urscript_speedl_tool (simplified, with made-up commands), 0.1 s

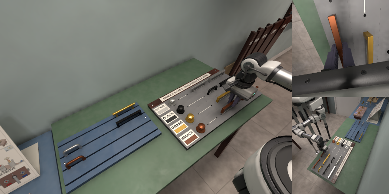R 377 542 459, 0 100 0, -54 0 84, 11. Base. Camera 613, -6 71 70, 100 8 0

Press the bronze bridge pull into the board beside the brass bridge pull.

speedl(in_tool([-0.009, 0.000, 0.020, 0.00, 0.00, 0.00]), a=5)
rq_move(254)
set_base([0.000, 0.000, 0.00])
